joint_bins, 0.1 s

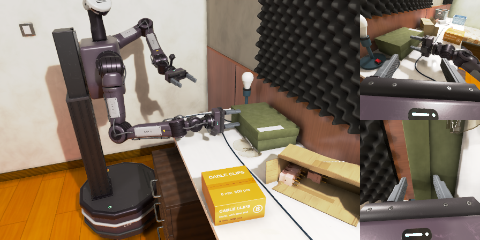R joints -5 12 34 101 -28 -7 -72, 585 -466 831, 100 -9 -4, -3 2 -100, 55. L joints 110 17 -127 116 20 -23 -79, 439 -198 946, 35 -91 -21, -93 -36 0, 90. Torso joints 585. Camera 24 -1442 1388, 25 86 -45, 95 -31 -7

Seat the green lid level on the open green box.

129 128 129 128 126 125 128 128 128 128 128 128 128 128 128 209 128
